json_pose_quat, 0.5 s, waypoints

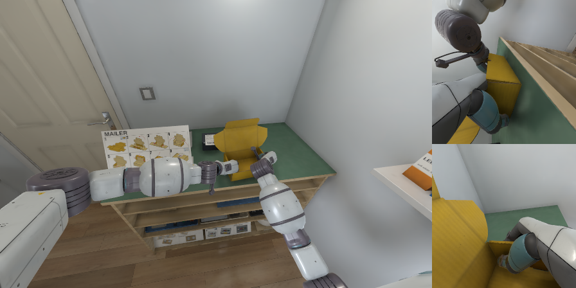R 743 -405 911, 76 4 -65, 12 -99 7, 4, tips 23 47 153, 30 73 155, 6 71 155. L 707 -185 904, 74 -8 -66, 0 99 -12, 8, tips 19 -43 152, 29 -72 153, 6 -70 154. Base. Camera 146 -15 1531, 77 -14 -62, -18 -98 0
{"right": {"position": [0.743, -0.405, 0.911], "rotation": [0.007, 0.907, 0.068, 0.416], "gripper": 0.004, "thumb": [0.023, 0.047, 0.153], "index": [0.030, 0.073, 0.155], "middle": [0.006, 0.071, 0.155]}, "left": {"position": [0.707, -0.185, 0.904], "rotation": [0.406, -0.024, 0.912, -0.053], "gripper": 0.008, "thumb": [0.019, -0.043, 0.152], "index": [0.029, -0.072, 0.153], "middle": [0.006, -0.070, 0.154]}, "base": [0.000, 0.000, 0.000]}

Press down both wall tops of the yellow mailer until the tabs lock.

{"right": {"position": [0.743, -0.405, 0.914], "rotation": [0.005, 0.907, 0.070, 0.415], "gripper": 0.006, "thumb": [0.023, 0.046, 0.153], "index": [0.030, 0.074, 0.155], "middle": [0.006, 0.072, 0.155]}, "left": {"position": [0.710, -0.184, 0.890], "rotation": [0.442, -0.013, 0.895, -0.058], "gripper": 0.000, "thumb": [0.023, -0.052, 0.150], "index": [0.029, -0.071, 0.152], "middle": [0.006, -0.068, 0.153]}}
